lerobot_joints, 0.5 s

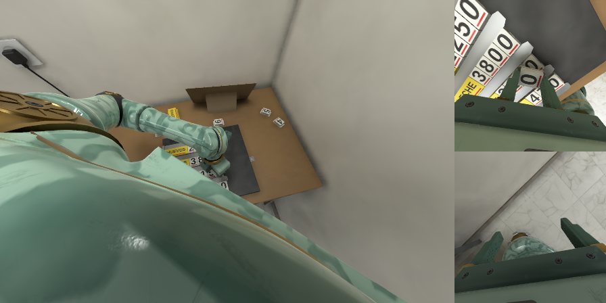R joints -27 5 -10 70 134 58 94, 55 -312 562, -3 -39 -92, -96 -23 14, 110. L joints 39 49 -79 133 78 -109 -79, 247 178 865, -1 -1 -100, -24 -97 1, 39. Torso joints 399. Base. Head 32 63. Camera 99 34 1416, 39 24 -89, 53 -85 0
{"right_j1.pos": -26.9, "right_j2.pos": 5.3, "right_j3.pos": -10.2, "right_j4.pos": 69.8, "right_j5.pos": 133.6, "right_j6.pos": 57.7, "right_j7.pos": 93.7, "right_grip.pos": 100, "left_j1.pos": 38.6, "left_j2.pos": 49.1, "left_j3.pos": -78.7, "left_j4.pos": 132.8, "left_j5.pos": 77.8, "left_j6.pos": -109.1, "left_j7.pos": -78.9, "left_grip.pos": 35, "t1.pos": 398.9, "forward.pos": 0.0, "left.pos": 0.0, "turn_left.pos": 0.0, "pan.pos": 31.9, "tilt.pos": 63.0}

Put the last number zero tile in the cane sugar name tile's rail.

{"right_j1.pos": -26.9, "right_j2.pos": 5.2, "right_j3.pos": -10.2, "right_j4.pos": 69.7, "right_j5.pos": 133.5, "right_j6.pos": 57.7, "right_j7.pos": 93.8, "right_grip.pos": 100, "left_j1.pos": 42.6, "left_j2.pos": 31.2, "left_j3.pos": -85.4, "left_j4.pos": 123.6, "left_j5.pos": 78.8, "left_j6.pos": -114.9, "left_j7.pos": -97.5, "left_grip.pos": 26, "t1.pos": 399.0, "forward.pos": 0.1, "left.pos": 0.0, "turn_left.pos": 0.0, "pan.pos": 31.9, "tilt.pos": 63.0}
